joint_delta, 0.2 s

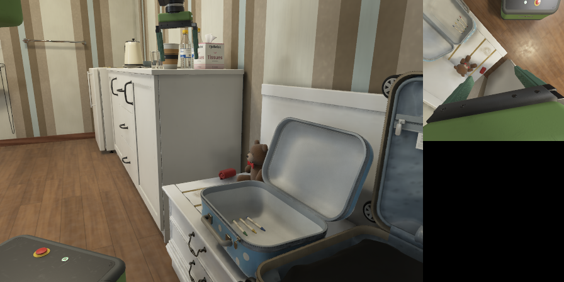R joints 28 58 0 -85 138, 581 -282 518, 8 -4 -100, -24 97 -6, 110. Torso joints 651. Camera -396 -753 484, 91 33 -25, 34 -94 0

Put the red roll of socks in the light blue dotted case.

R500506496523419496
